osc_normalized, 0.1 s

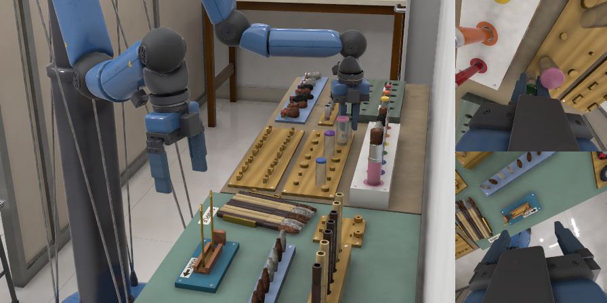R 520 -390 200, 12 0 -99, 0 -100 0, 94. L 501 366 41, 0 0 -100, -80 -60 0, 22. Base. Camera 1201 -1242 704, -52 76 -39, 83 56 -2

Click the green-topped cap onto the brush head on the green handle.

[0.000, 0.000, 0.000, 0.000, 0.000, 0.000, -1.00, 0.001, -0.001, 0.048, 0.000, 0.000, 0.000, 0.99, 0.000, 0.000, 0.000]
